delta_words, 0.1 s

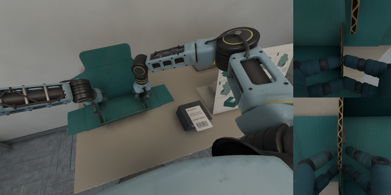R -23 529 378, 0 100 0, -94 0 -35, 7, tips 18 -11 131, 19 13 131, -19 12 131, -19 -12 131. L -258 502 347, -17 87 46, -94 0 -35, 0, tips 19 7 109, 19 -7 109, -19 -4 104, -19 6 107. Base. Head -20 54. Camera 566, 0 82 58, 100 0 0

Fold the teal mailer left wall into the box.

R right 0 tipaway 0 close 7t500505500i500495500m500495500r500505500 L down 4 tipnear 1t500494495i500509492m500503501r500493495
